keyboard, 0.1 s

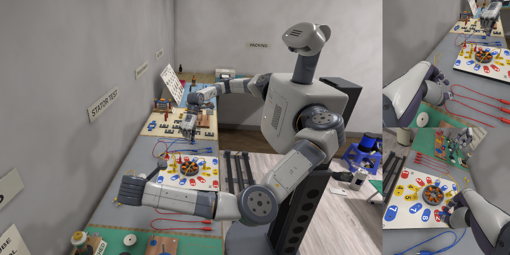R 20 615 974, 11 99 -7, -48 -1 -88, 0, tips 16 41 124, 16 64 125, 7 44 64, -10 41 57, -22 41 52. L -111 587 571, 41 87 29, 58 0 -82, 8, tips 15 -30 125, 15 -63 125, 6 -43 74, -10 -40 66, -22 -39 60. Base. Camera 744, 2 48 88, 100 -3 0

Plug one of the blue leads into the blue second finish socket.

R> a4 r2 s25 i3 e1 j6 index 0 -1 0 ring 0 2 -1
